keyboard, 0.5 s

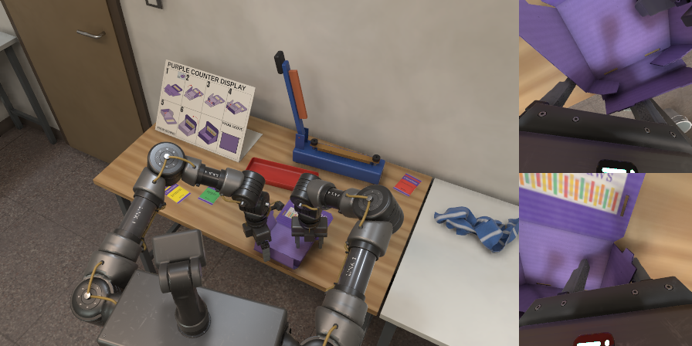R 128 1229 850, 4 100 0, 100 -4 -8, 62. L -31 1206 835, 6 100 -4, 35 -6 -93, 100. Base. Camera 1244, -2 72 69, 100 3 0

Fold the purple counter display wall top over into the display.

R> a11 f1 w1 j1 x20 L> d15 r3 w13 i1 e11 l1 x1
